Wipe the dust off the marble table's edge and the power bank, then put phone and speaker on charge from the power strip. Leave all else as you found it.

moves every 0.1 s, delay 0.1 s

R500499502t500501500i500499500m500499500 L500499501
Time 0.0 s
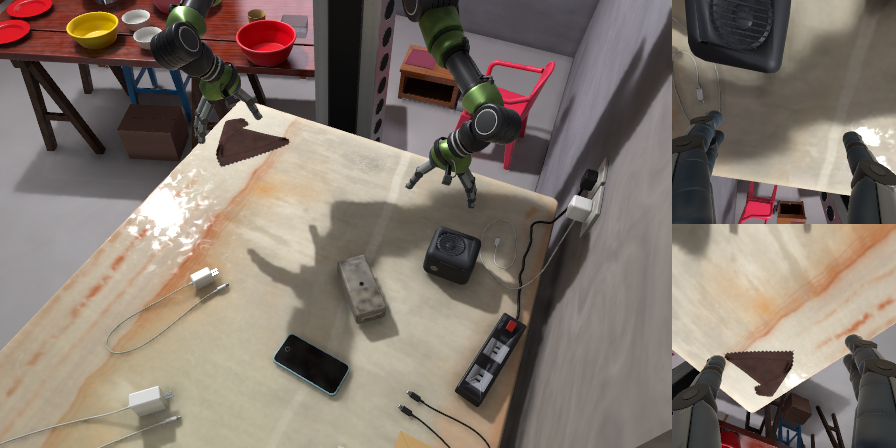C552 R439690475501600498414500448126t500425646i512574647m488574647e435618551 L565714444500600500405500533126t500575645i512426647m488426647e554631516

R499503509499502500500t500509500i500491500m500491500
R498510521497505499500t500512500i500488500m500488500
R497518537494510498500t500511500i500489500m500489500
R496523550492516498500t500510499i500490499m500490499 L499498502
R495526559489520497500t500511500i500489500m500489500
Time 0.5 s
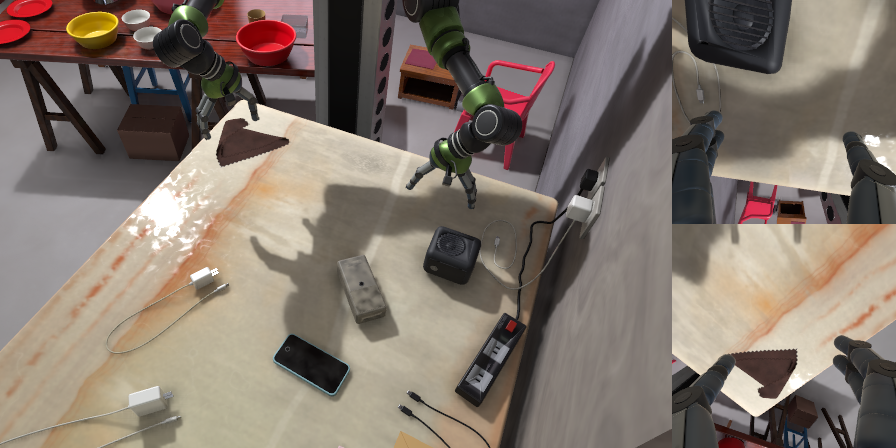C552 R439694481501600495411499454106t500438646i512561647m488561647e436623558 L565714443500600500405500533126t500575645i512426647m488426647e554631516

R495527563488523497500t500505500i500500499m500500499
R496528564487525497500t500509501i500493501m500493501
R496529563486526497500t500503500i500496500m500496500
R496532559486526496500t500508500i500492500m500492500
R496535554486525496500t500520498i500484499m500484499
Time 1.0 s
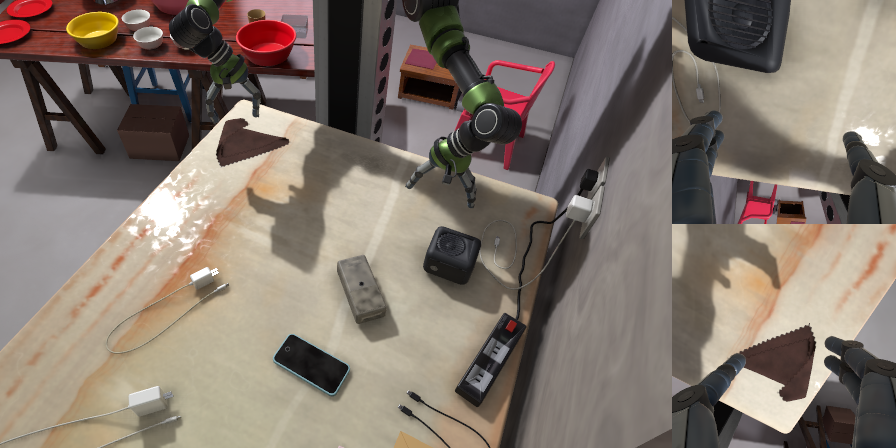C552 R437705504501597478401497485086t500449646i512551647m488551647e440639594 L565714444500600500405500533126t500575645i512426647m488426647e554631516

R497536543489520497500t500505500i500496500m500496500
R498535530492514499500t500494500i500503500m500503500
R499527518t500488500
R499517509498504500500
hold
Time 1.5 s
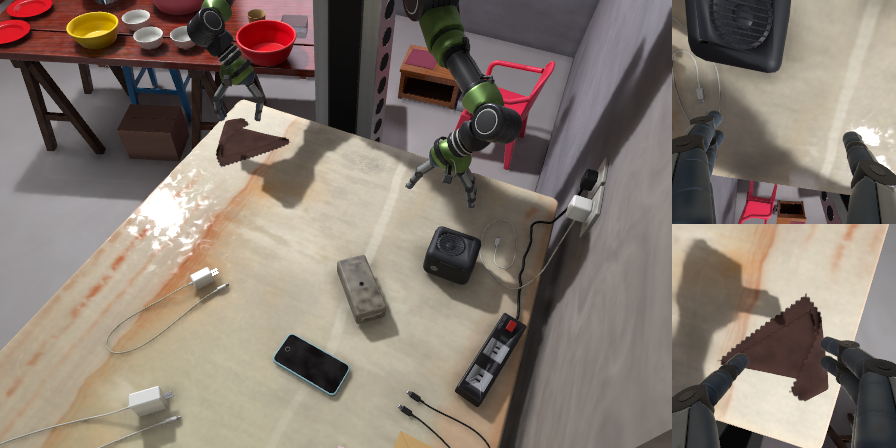C552 R437718518497594466400500507081t500450646i512548647m488548647e445642617 L565714444500600500405500533126t500575645i512426647m488426647e554631515

R499502502
hold
hold
hold
hold
hold
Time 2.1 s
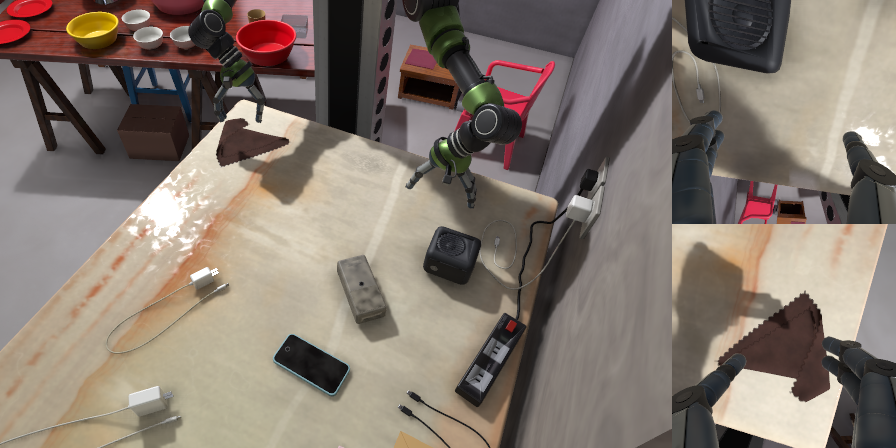C552 R436719518497594466400500508083t500449645i512549647m488549647e446642617 L565714444500600500405500533126t500575645i512426647m488426647e554631515

R500499501
R500499502
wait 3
R499501501
R499511502
R499523502
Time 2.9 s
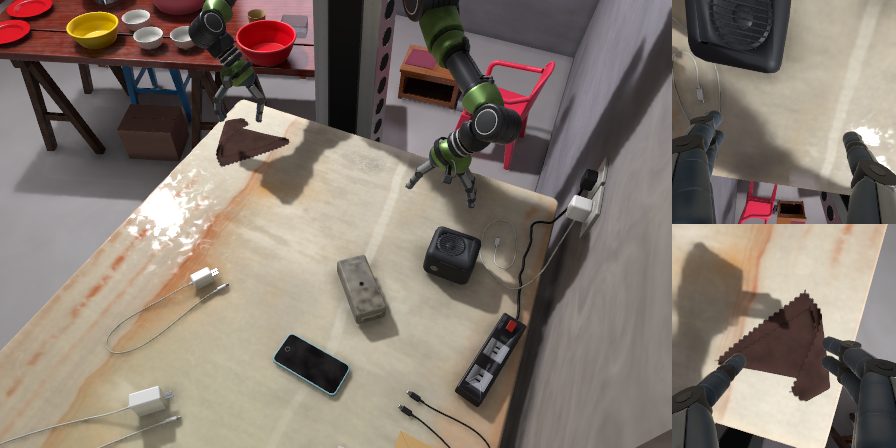C552 R437719518497594466400500508083t500449645i512549647m488549647e446642618 L565714444500600500405500533126t500575645i512426647m488426647e554631515

R500534503
R500538503
R499535504
R499530503
R499525502
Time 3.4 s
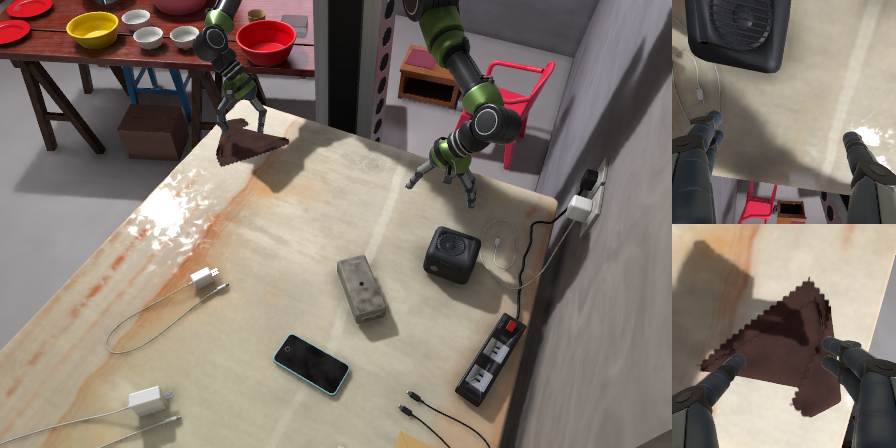C552 R436730519497594466400500508083t500449645i512549647m488549647e444642614 L565714444500600500405500533126t500575645i512426647m488426647e554631515

R500521502
R500514502
R500508502
hold
Rm500500501
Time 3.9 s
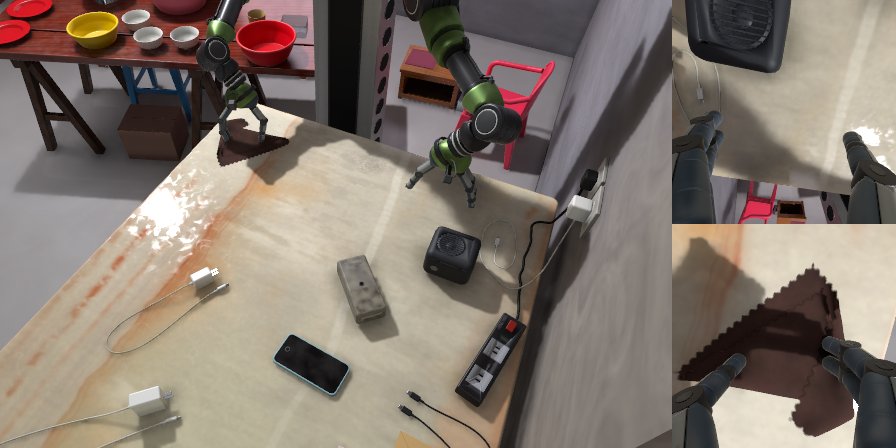C552 R436738519496594466400499508084t500449645i512549647m488550646e443641611 L565714444500600500405500533126t500575645i512426647m488426647e554631515

hold
L499499501
Rt500504500i500496500m500494501
Rt500505500i500495500m500493501
Rt500505500
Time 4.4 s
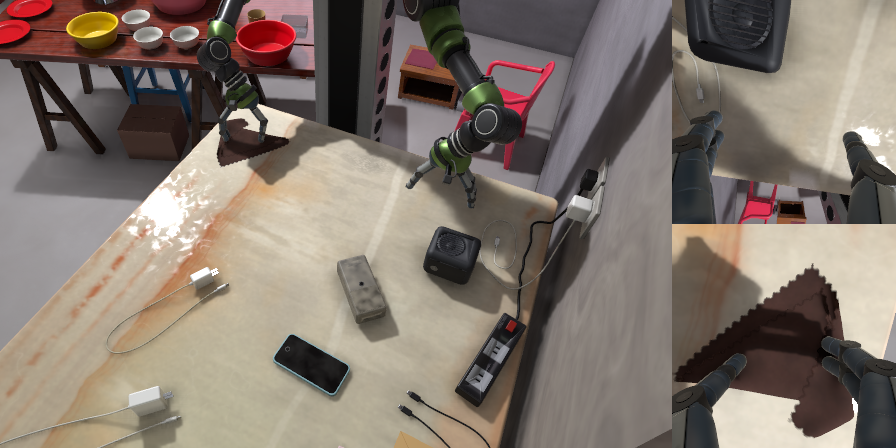C552 R436738519495594466400498508083t500449645i512549647m488549646e443642610 L565714444500600500405500533126t500575645i512426647m488426647e554631515

Rt500505500i500495500m500493501
Rt500505500i500495500m500493501
Rt500505500i500495500
Rt500505500i500495500
Rt500505500i500495500
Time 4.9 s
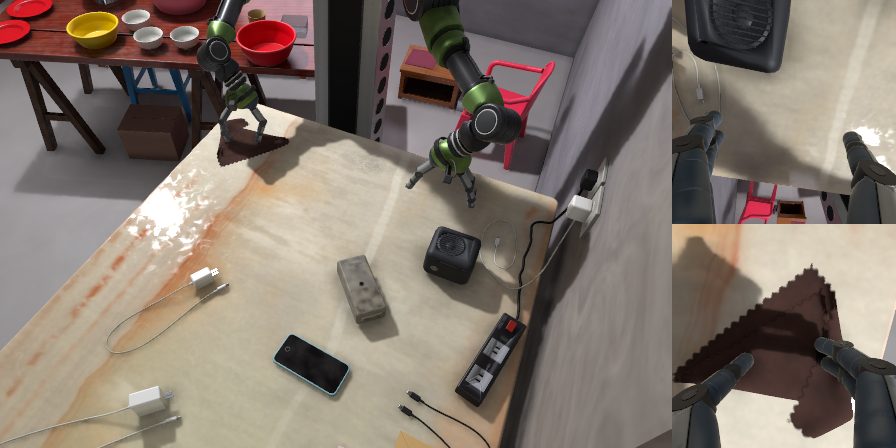C552 R436738519495594466400497508069t500458645i512541647m488548645e443642610 L565714444500600500406500533126t500575645i512426647m488426647e554631515

Rt500505500i500495500m500498502
Rt500505500i500495500
Rt500505500i500495500
Rt500505500i500495500m500498501
Rt500505500i500495500
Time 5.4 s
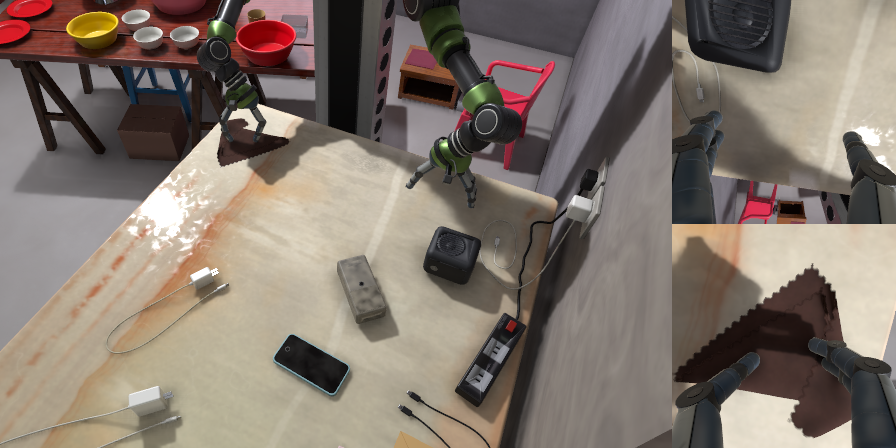C552 R436738519495594466400498508059t500465646i512534647m488549646e443642610 L565714444500600500405500533126t500575645i512426647m488426647e554631515

Rt500505500i500495500
Rt500505500i500495500
Rt500505500i500495500
Rt500505500i500495500
Rt500505500i500495500
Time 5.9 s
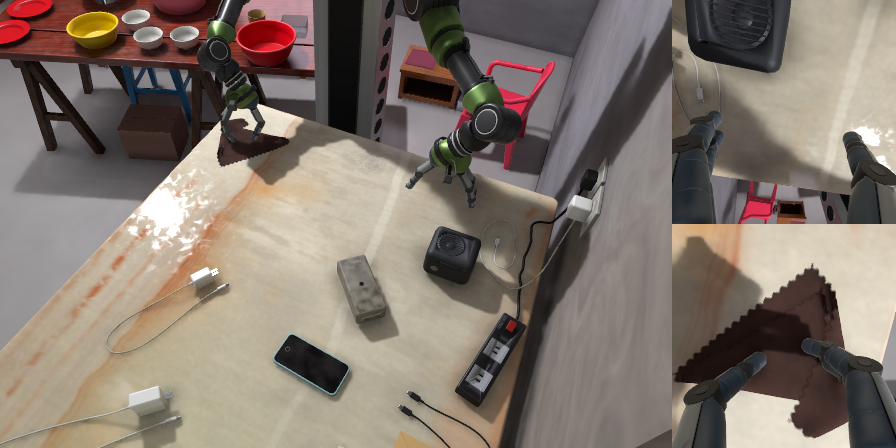C552 R436738519495594466400498508050t500472646i512528647m488549645e443642610 L565714444500600500405500533126t500575645i512426647m488426647e554631515

Rt500505500i500495500
Rt500505500i500495500
Rt500505500i500495500
Rt500505500i500495500
Rt500505500i500495500
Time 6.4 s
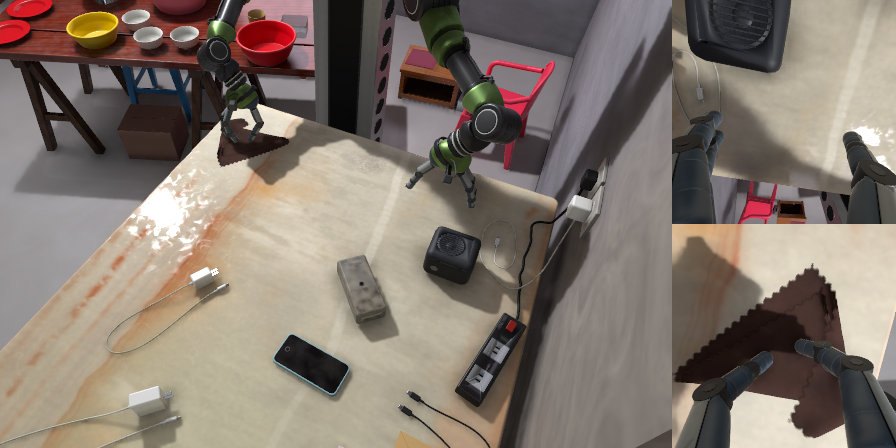C552 R436738519495594466400498508037t500480646i512520647m488549645e443642610 L565714444500600500405500533126t500575645i512426647m488426647e554631515

Rt500505500i500495500
Rt500505500i500495500
Rt500505500i500495500
Rt500505500i500494500
Rt500505500i500494500
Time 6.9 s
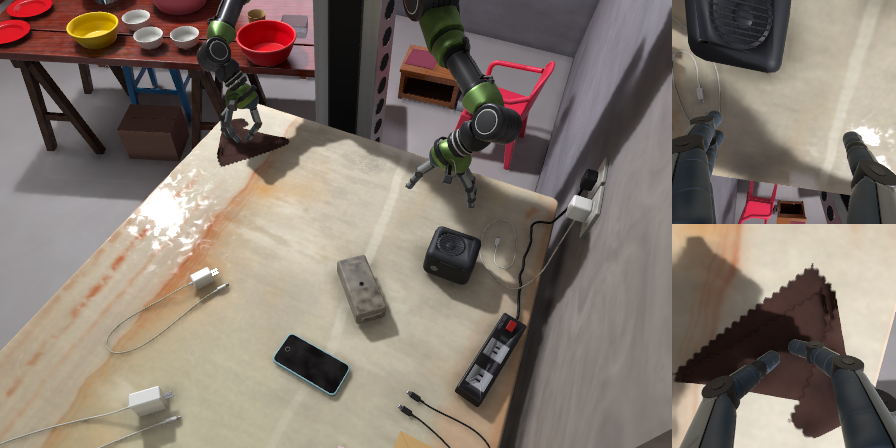C552 R436738519495594466400498508027t500487646i512513647m488549645e443642610 L565714444500600500405500533126t500575645i512426647m488426647e554631515

Rt500505500i500494500
Rt500505500i500494500
Rt500505500i500494500
Rt500505500i500494500
Rt500502499i500498499m500497501
